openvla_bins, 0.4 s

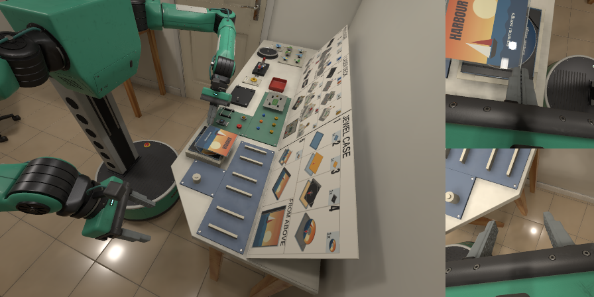R -179 168 464, 53 52 67, 9 75 -65, 70. L -50 -111 799, -26 93 24, -92 -31 23, 0. Base. Camera 1426, 5 -66 -75

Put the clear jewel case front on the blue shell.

128 128 128 128 128 128 162 117 129 135 132 127 130 0 128 128 128
